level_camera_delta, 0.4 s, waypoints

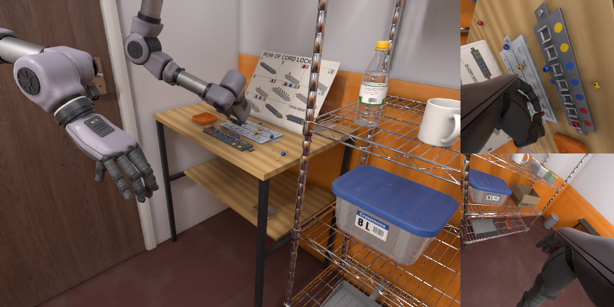R -205 303 478, 0 100 0, 94 0 -35, 96, tips 15 -12 123, 26 105 124, 5 106 125, -16 106 122, -40 102 103. L -8 404 1099, -47 49 73, -80 -60 -11, 0, tips 16 -37 108, 21 -54 110, 5 -44 67, -12 -41 60, -27 -39 54. Base. Camera 1273, 0 45 89, 100 1 0

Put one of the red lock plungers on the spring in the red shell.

R500500500t500500500i500500500r500500500 L498497535529513463500t500497499i500502499m500500500r500500500l500500500 B500500500
